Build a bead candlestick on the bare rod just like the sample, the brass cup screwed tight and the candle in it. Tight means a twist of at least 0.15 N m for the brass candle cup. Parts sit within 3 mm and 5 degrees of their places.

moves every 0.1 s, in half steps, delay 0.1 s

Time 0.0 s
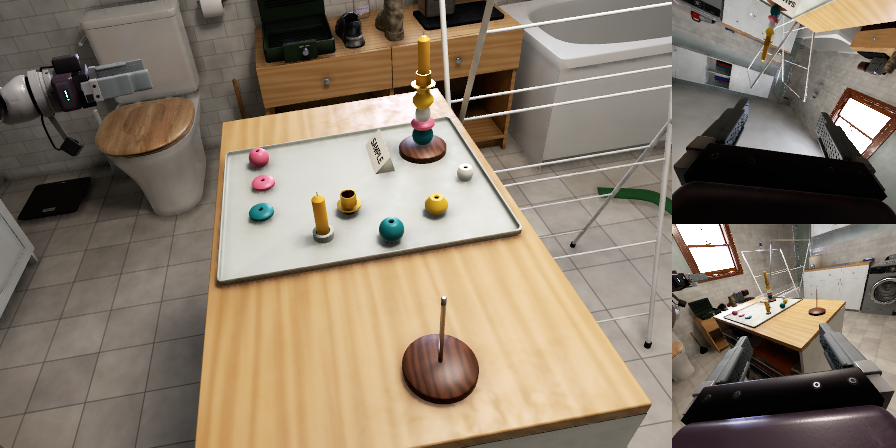C541 R407599281566506575575498434094e371532215 L416578445590507544456516588094e365508432

hold
B500501497
B501502489
B501505478
B501507467
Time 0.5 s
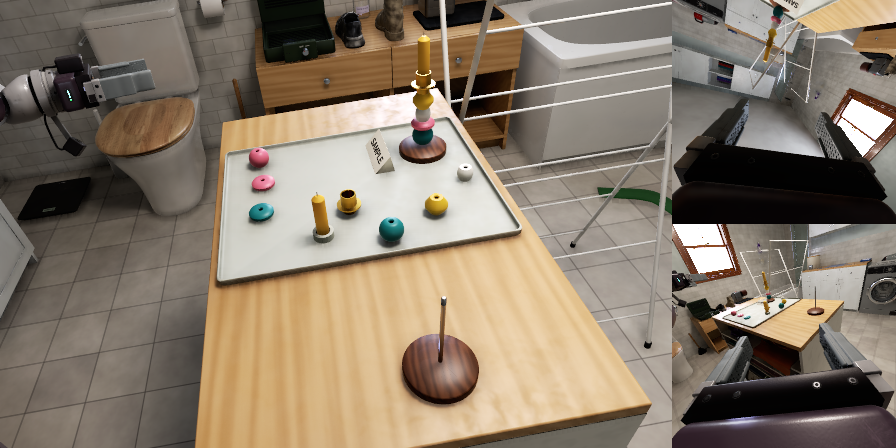C541 R406599280568506573573498432094e369532215 L418578443591507542458516589094e367508432

B502510457
B503512448
B504514439
B504515433
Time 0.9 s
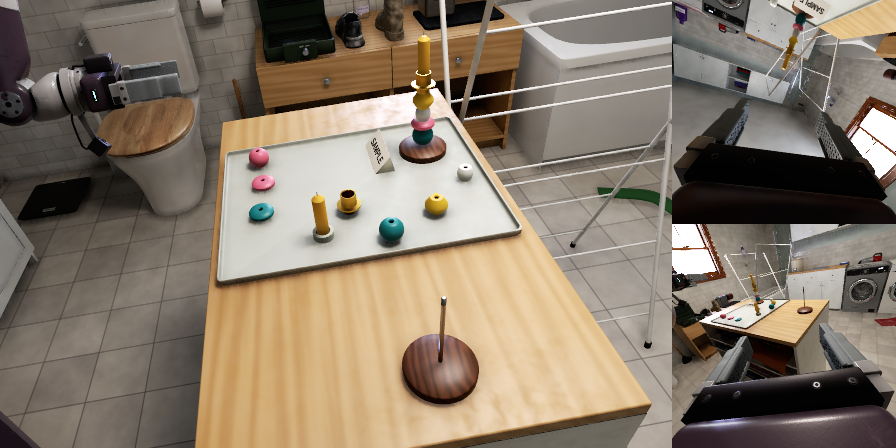C541 R399599277577506563563498423094e355532217 L433578437596507529471516594094e379508433

L502500501 B504516427
B505516423
B505517421
R502498501 B505518421
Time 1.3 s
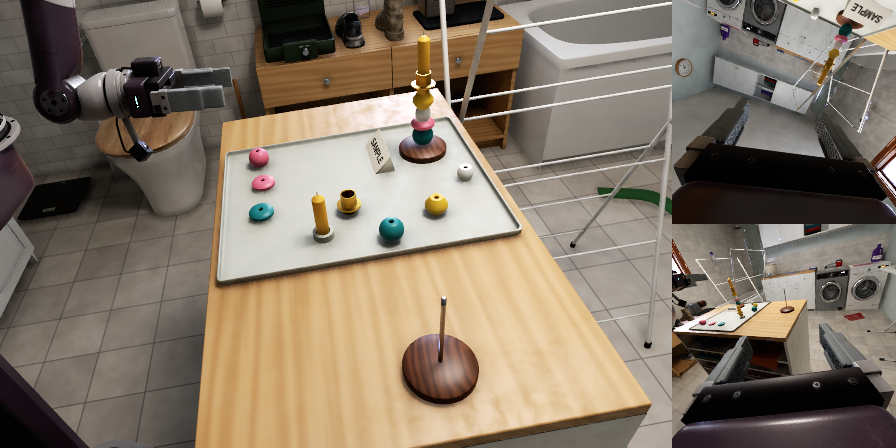C541 R387599274589506545545498411094e331532224 L456578422600507507492516598094e401508430

B504517421
B504516424
B504516429
B504515434
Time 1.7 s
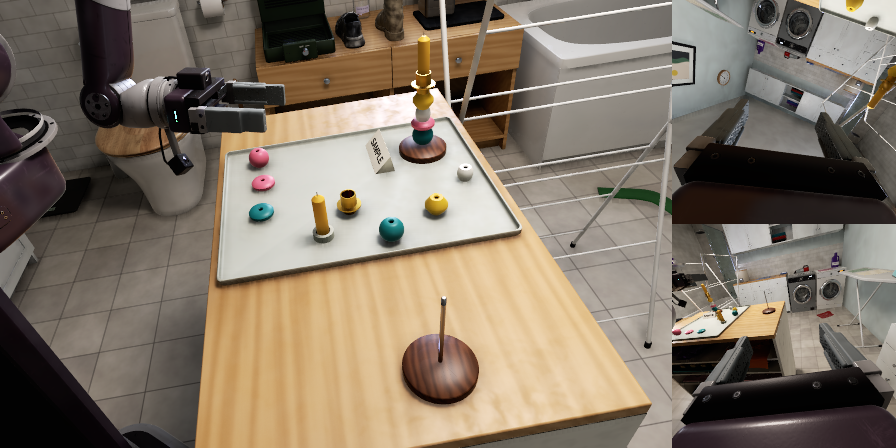C541 R374599273597506523523498403094e308531238 L475578402598507484515516598094e424508422

B504513441
B503511450
B502509459
B501507469
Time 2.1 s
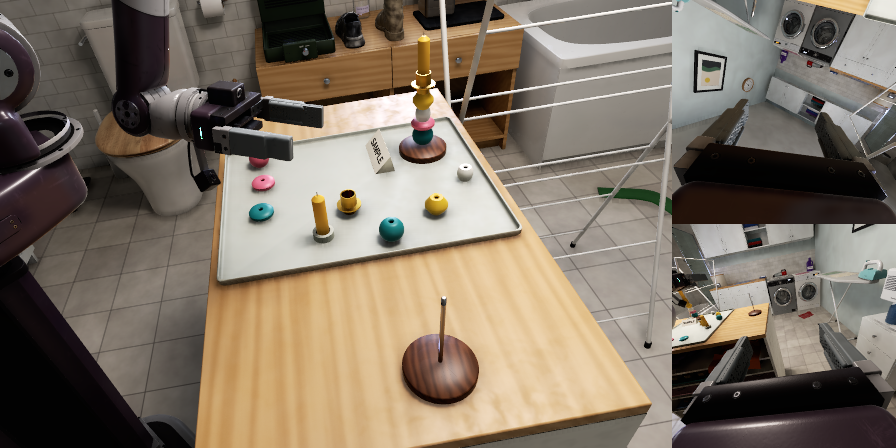C541 R364599274600506506506498400094e292532252 L486579384594507468531516594094e440508412

B501505480
hold
hold
hold
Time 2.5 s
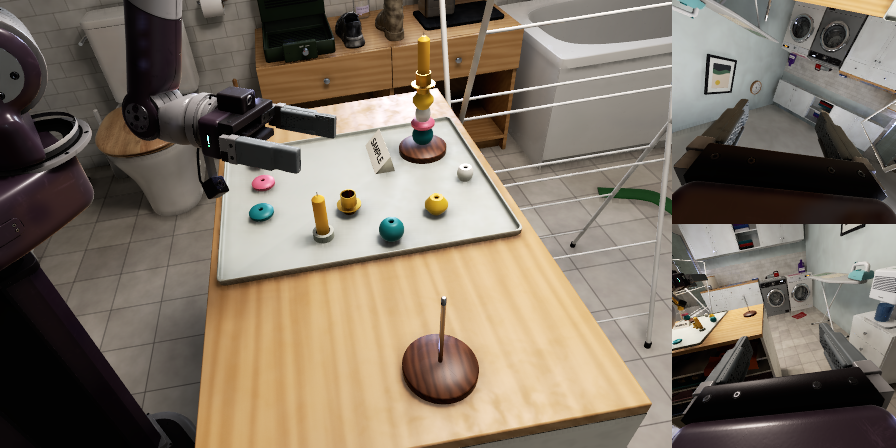C541 R362599275600506501501498400094e288532257 L488579379593507463536516592094e445508408

hold
hold
hold
L516520517501486504470
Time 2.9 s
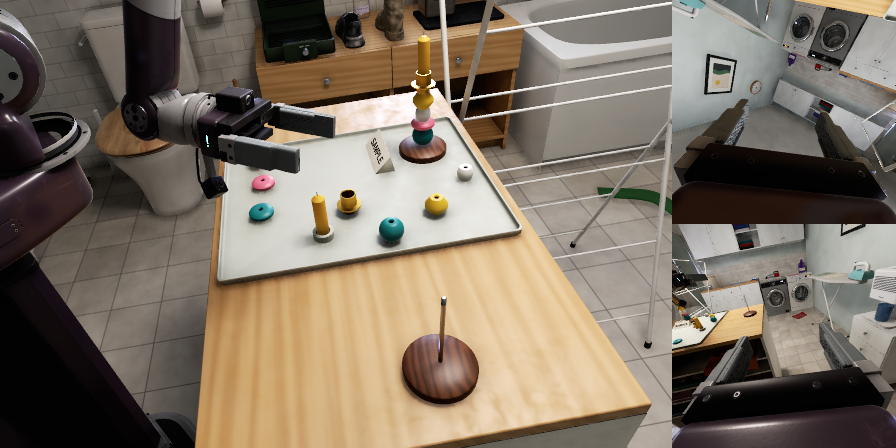C541 R362599275600506501501498400094e288531257 L488578379593507463536516592094e445508408

L529540536503472511500
L539552547502464521500
L541556552500460529500
L537552550494458534500
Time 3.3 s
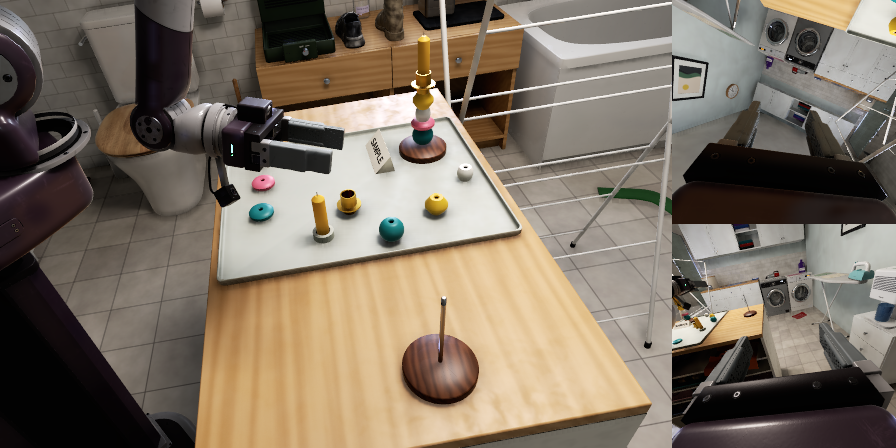C541 R362599275600506501502498400094e288531257 L494587387597517482515518597064e449511405

L530546546489458536500
L526542541486460540500
L521538535482462541500
L518536532479462538500
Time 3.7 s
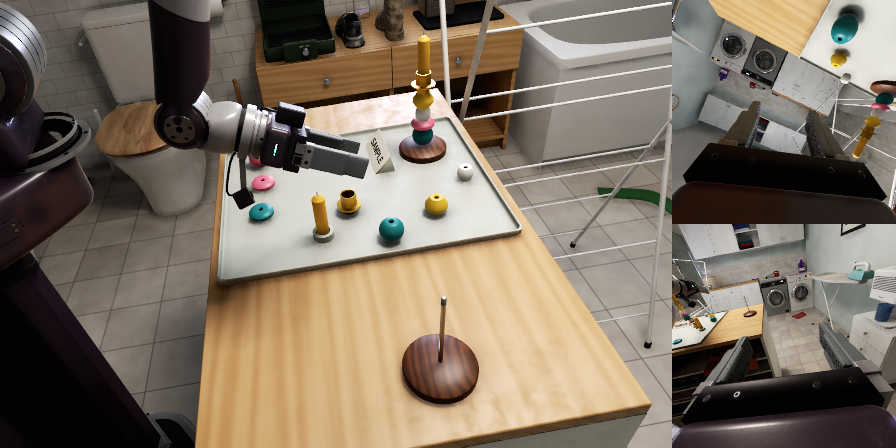C541 R362599275600506501501498400094e288531257 L501597396591542506481527595064e454506395

L514534529477462537500
L512532524475462536500
L510530522475462535500
L509530519474464532500
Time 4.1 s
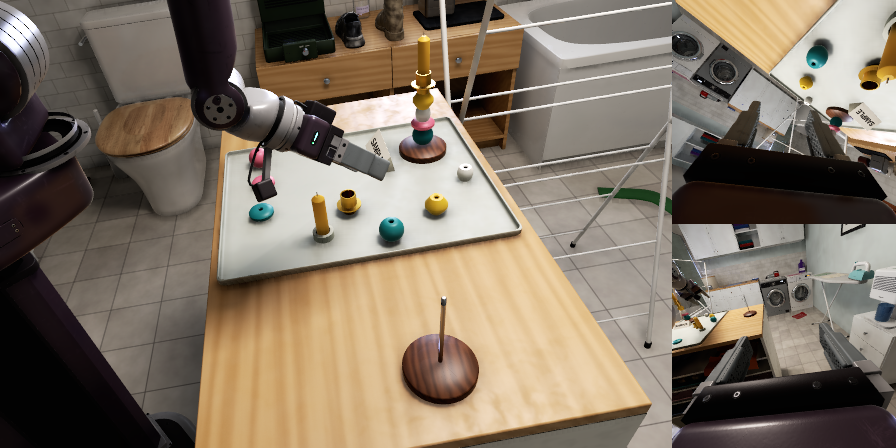C541 R362599275600506501501498400094e288532257 L504604402573566519449534579064e455499390

L508530517472464531500
L506528514470464531500
L506528514469464528500
L505528512467464526500
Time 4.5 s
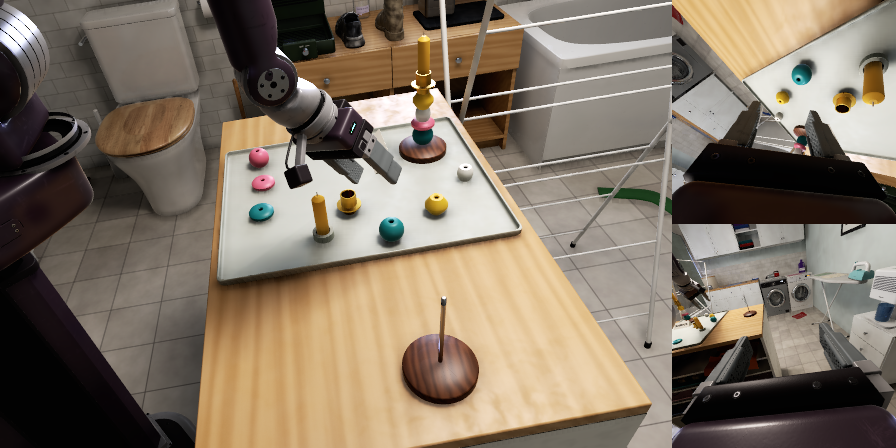C541 R362599275600506501502498400094e288532257 L505611405551584519423534554064e457497390

L505528510466464525500
L503530511468464524500
L504528509466466523500
L505528506463466520500
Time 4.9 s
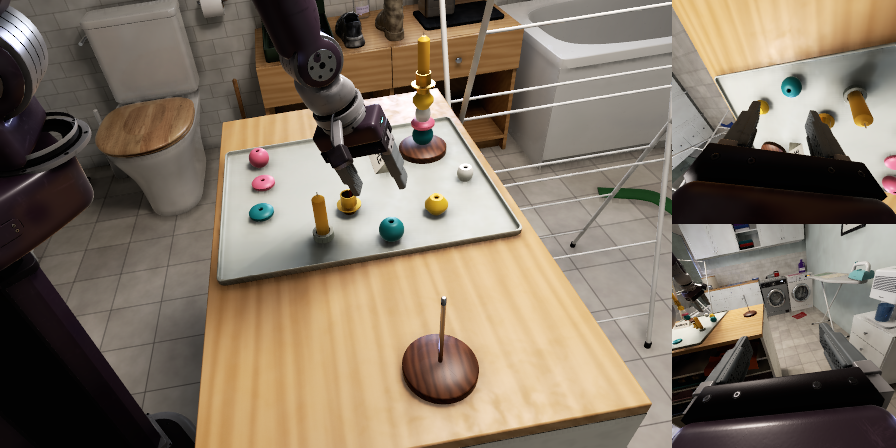C541 R362599275600506501502498400094e288531257 L506618408530595508407528523064e460500394

L506524502461466518500
L505526504461468518500
L508528502460468515500
L510528503458468515500
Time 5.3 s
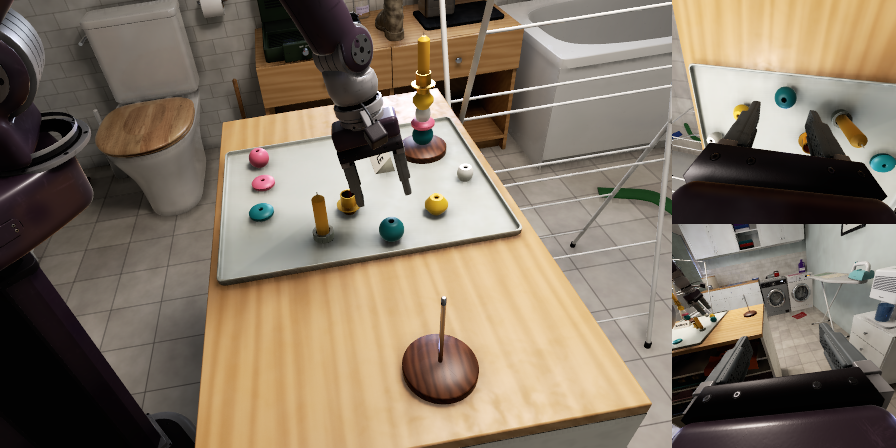C541 R362599275600506501502498400094e288531257 L508623409518597486402517492064e462509402

L510526503459470513500
L505520504466474511500
L503514503477480508500
L502508501489490503500
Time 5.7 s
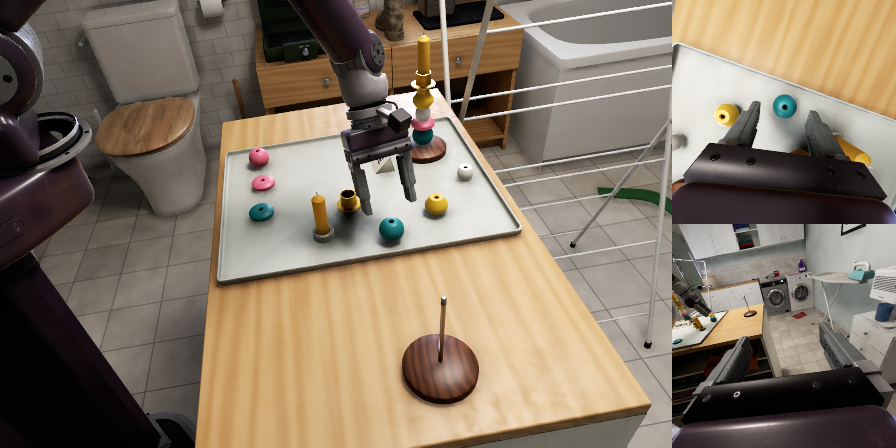C541 R362599275600506501502498400094e288531257 L510629409514592463405502468064e465520411

L501502498496496501500
hold
hold
L497516495501502498500
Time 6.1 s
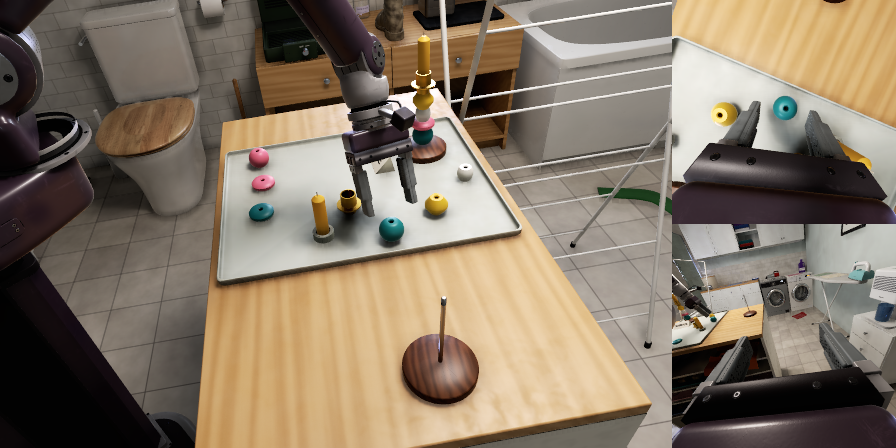C541 R362599275600506501502498400094e288531257 L510629409515591460406500465064e466523413

L496534491
L497540489
L499536489
L500532492
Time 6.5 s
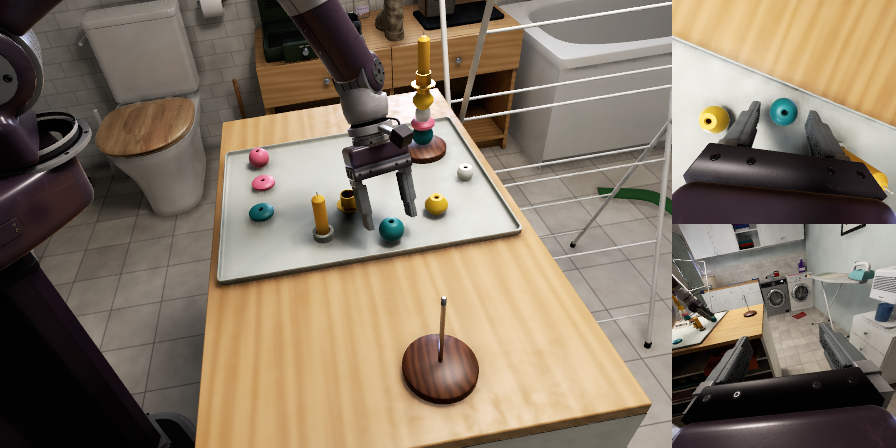C541 R362599275600506501502498400094e288531257 L510636407515590460406500466064e467527413

L502526494
L499516496
hold
hold
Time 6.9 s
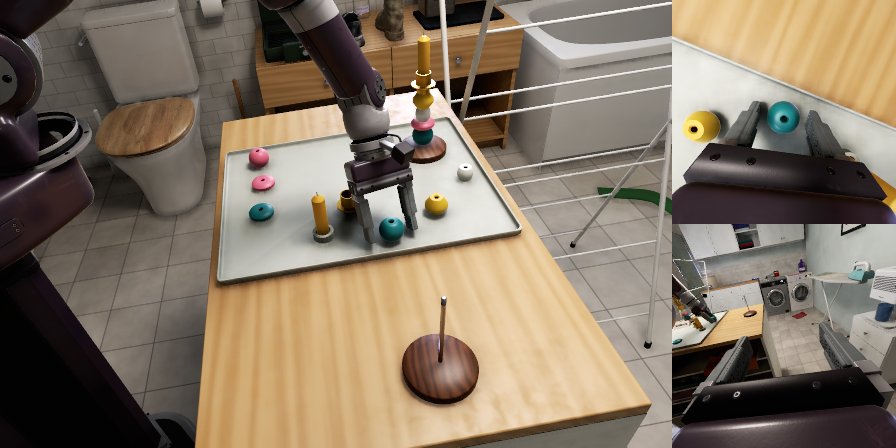C541 R362599275600506501502498400094e288531257 L510641406515590460406500466064e468532412

hold
hold
L500498500500500500460
L500498500500500500460
L500500500500500500460
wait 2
L500498500500500500460
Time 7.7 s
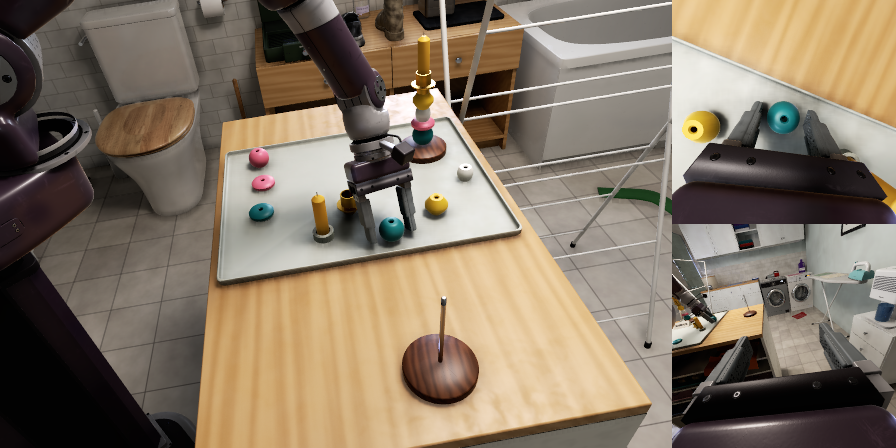C541 R362599275600506501502498400094e288531257 L510641406515590460406501466043e468532412

L498492499500500500490
L499470498500498500490
L500444492500494500490
L503428468500488500500
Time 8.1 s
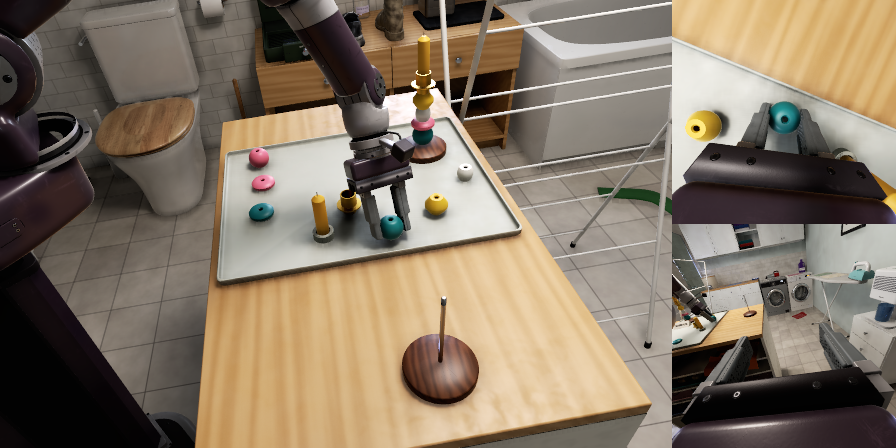C541 R362599275600506501502498400094e288532257 L510639406515590460406501465039e468529412

L503426438499482502500
L504434416499480502500
L503444403500478500500
L504448401500476500500
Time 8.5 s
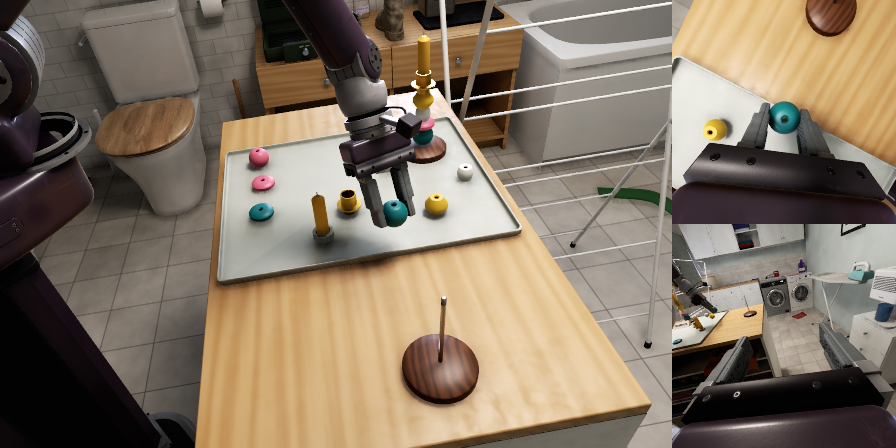C541 R362599275600506501501498400094e288532257 L511624395520591463411501454039e465514403

L504450401498476501500
L504450401498478501500
L504450401500478500500
L505450404500476500500
